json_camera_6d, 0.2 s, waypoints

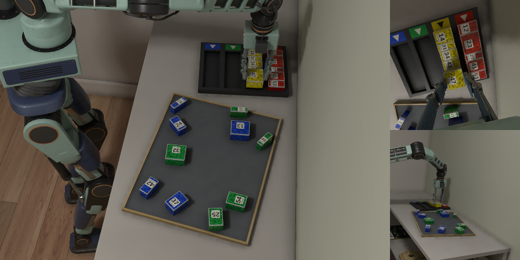R 184 -175 1692, -2 62 79, 100 5 -2, 49. Base. Camera 1288, 2 -62 -79
{"arm": {"position": [0.184, -0.175, 1.692], "rotation": [0.048, -0.786, 0.616, 0.999, 0.047, -0.017], "gripper": 0.049}, "base": [0.000, 0.000, 0.000]}

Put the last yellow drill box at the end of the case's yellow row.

{"arm": {"position": [0.184, -0.168, 1.703], "rotation": [0.047, -0.786, 0.617, 0.999, 0.046, -0.018], "gripper": 0.043}, "base": [0.000, 0.000, 0.000]}
